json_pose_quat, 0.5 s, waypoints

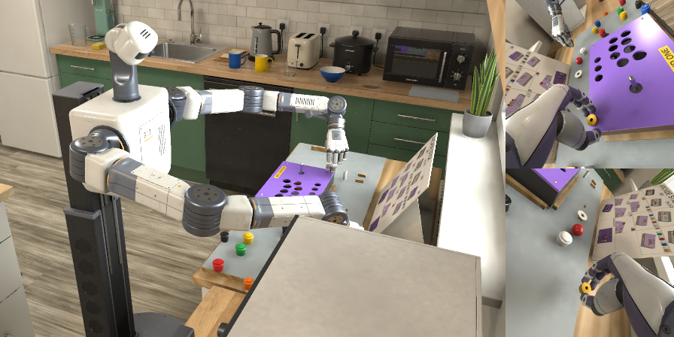R 711 -11 57, 12 -4 -99, 27 96 0, 12, tips 14 32 124, 25 61 126, 6 57 124, -9 40 60, -21 40 54. L 590 448 96, -2 -2 -100, -28 96 -2, 29, tips 15 -25 124, 23 -69 125, 6 -69 125, -10 -40 66, -21 -39 59. Camera 795 -1181 897, -26 85 -45, 95 30 2
{"right": {"position": [0.711, -0.011, 0.057], "rotation": [0.064, 0.136, 0.989, -0.010], "gripper": 0.012, "thumb": [0.014, 0.032, 0.124], "index": [0.025, 0.061, 0.126], "middle": [0.006, 0.057, 0.124], "ring": [-0.009, 0.040, 0.060], "little": [-0.021, 0.040, 0.054]}, "left": {"position": [0.590, 0.448, 0.096], "rotation": [0.012, 0.139, -0.990, 0.009], "gripper": 0.029, "thumb": [0.015, -0.025, 0.124], "index": [0.023, -0.069, 0.125], "middle": [0.006, -0.069, 0.125], "ring": [-0.010, -0.040, 0.066], "little": [-0.021, -0.039, 0.059]}}

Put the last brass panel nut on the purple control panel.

{"right": {"position": [0.605, 0.060, 0.083], "rotation": [0.060, 0.130, 0.990, -0.008], "gripper": 0.000, "thumb": [0.018, 0.051, 0.118], "index": [0.022, 0.048, 0.121], "middle": [0.006, 0.051, 0.121], "ring": [-0.010, 0.042, 0.056], "little": [-0.021, 0.041, 0.052]}, "left": {"thumb": [0.015, -0.024, 0.124], "middle": [0.006, -0.070, 0.125], "ring": [-0.010, -0.040, 0.065]}}
